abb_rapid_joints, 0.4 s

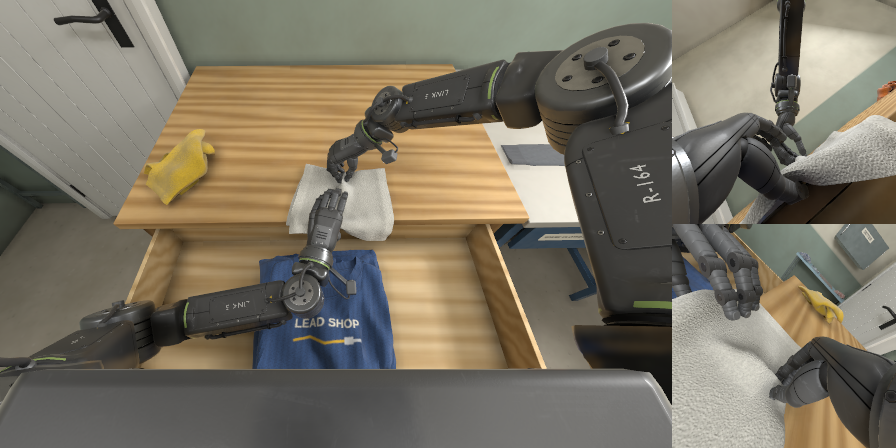R joints 102 15 -134 72 -18 37 104, 563 -15 160, 0 0 -100, 3 100 0, 5, tips 13 28 106, 18 45 106, 4 46 105, -11 39 102, -23 40 92. L joints 25 31 -78 119 -64 -65 89, 451 -9 175, 83 -22 -52, -50 14 -86, 61, tips 13 -4 104, 18 -78 106, 4 -77 105, -11 -77 102, -23 -71 92. Torso joints 662. Base. Head 0 57. Camera 123 0 637, 54 0 -84, 0 -100 0
T_ROB_R: MoveAbsJ [102.3,14.6,-134.2,71.7,-17.9,37.0,104.4], vmax, fine, tool0;
T_ROB_R: g_MoveTo 4.8;
T_ROB_R: Set_thumb [12.6,28.2,105.5];
T_ROB_R: Set_index [17.8,45.4,106.3];
T_ROB_R: Set_middle [3.7,45.7,105.2];
T_ROB_R: Set_ring [-11.0,38.7,101.8];
T_ROB_R: Set_little [-22.8,39.8,91.8];
T_ROB_L: MoveAbsJ [25.2,30.5,-78.2,119.1,-64.1,-64.8,88.8], vmax, fine, tool0;
T_ROB_L: g_MoveTo 61.3;
T_ROB_L: Set_thumb [13.0,-3.6,104.3];
T_ROB_L: Set_index [17.8,-78.2,105.6];
T_ROB_L: Set_middle [3.5,-76.8,105.4];
T_ROB_L: Set_ring [-10.8,-76.6,101.9];
T_ROB_L: Set_little [-22.7,-71.1,91.5];
Set_torso [661.9];
Set_base [0.0,0.0,0.0];
Set_head [0.0,57.3];

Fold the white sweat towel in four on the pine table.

T_ROB_R: MoveAbsJ [102.3,14.5,-134.2,71.6,-17.9,37.0,104.4], vmax, fine, tool0;
T_ROB_R: g_MoveTo 0.0;
T_ROB_R: Set_thumb [13.4,44.9,100.0];
T_ROB_R: Set_index [16.9,35.1,102.4];
T_ROB_R: Set_middle [3.3,41.7,103.7];
T_ROB_R: Set_ring [-10.8,38.7,102.1];
T_ROB_R: Set_little [-22.7,40.5,91.8];
T_ROB_L: MoveAbsJ [24.9,30.6,-78.3,118.9,-64.7,-64.8,89.2], vmax, fine, tool0;
T_ROB_L: g_MoveTo 47.1;
T_ROB_L: Set_thumb [13.0,-11.8,104.4];
T_ROB_L: Set_index [17.8,-71.7,105.6];
T_ROB_L: Set_middle [3.6,-68.8,105.4];
T_ROB_L: Set_ring [-10.8,-68.4,101.9];
T_ROB_L: Set_little [-22.7,-62.9,91.7];
Set_base [0.0,0.2,0.0];
